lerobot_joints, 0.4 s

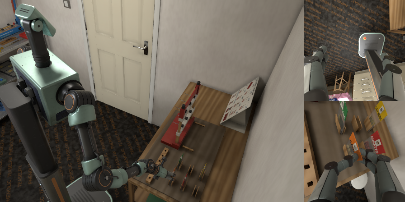R joints -31 44 93 3 -28 112, 385 -539 105, 60 -28 -75, 4 -92 39, 0, tips 0 1 141, 12 16 147, -12 16 147. L joints -32 4 135 1 -103 89, 242 255 185, 0 4 -100, -5 -100 -4, 126, tips 0 75 145, 12 -74 147, -12 -74 147. Torso joints 916. Base. Camera -250 -943 1329, 55 51 -66, 71 -70 5
{"right_j1.pos": -30.9, "right_j2.pos": 44.1, "right_j3.pos": 92.6, "right_j4.pos": 3.1, "right_j5.pos": -28.3, "right_j6.pos": 112.0, "right_grip.pos": 0, "right_thumb_x.pos": 0.0, "right_thumb_y.pos": 1.3, "right_thumb_z.pos": 140.7, "right_index_x.pos": 11.5, "right_index_y.pos": 15.6, "right_index_z.pos": 146.6, "right_middle_x.pos": -11.5, "right_middle_y.pos": 16.0, "right_middle_z.pos": 146.8, "left_j1.pos": -31.6, "left_j2.pos": 3.8, "left_j3.pos": 134.7, "left_j4.pos": 0.7, "left_j5.pos": -103.1, "left_j6.pos": 89.4, "left_grip.pos": 100, "left_thumb_x.pos": 0.0, "left_thumb_y.pos": 75.1, "left_thumb_z.pos": 145.4, "left_index_x.pos": 11.5, "left_index_y.pos": -74.1, "left_index_z.pos": 146.5, "left_middle_x.pos": -11.5, "left_middle_y.pos": -74.1, "left_middle_z.pos": 146.5, "t1.pos": 916.3, "forward.pos": 0.0, "left.pos": 0.0, "turn_left.pos": 0.0}

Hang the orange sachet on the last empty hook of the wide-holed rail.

{"right_j1.pos": -36.6, "right_j2.pos": 53.6, "right_j3.pos": 101.0, "right_j4.pos": 2.5, "right_j5.pos": -32.7, "right_j6.pos": 123.1, "right_grip.pos": 0, "right_thumb_x.pos": 0.0, "right_thumb_y.pos": 3.2, "right_thumb_z.pos": 138.3, "right_index_x.pos": 11.5, "right_index_y.pos": 11.8, "right_index_z.pos": 144.7, "right_middle_x.pos": -11.5, "right_middle_y.pos": 10.8, "right_middle_z.pos": 144.9, "left_j1.pos": -31.6, "left_j2.pos": 3.8, "left_j3.pos": 134.7, "left_j4.pos": 0.8, "left_j5.pos": -103.1, "left_j6.pos": 89.4, "left_grip.pos": 100, "left_thumb_x.pos": 0.0, "left_thumb_y.pos": 75.1, "left_thumb_z.pos": 145.4, "left_index_x.pos": 11.5, "left_index_y.pos": -74.1, "left_index_z.pos": 146.5, "left_middle_x.pos": -11.5, "left_middle_y.pos": -74.1, "left_middle_z.pos": 146.5, "t1.pos": 916.3, "forward.pos": 0.2, "left.pos": -0.1, "turn_left.pos": 0.0}
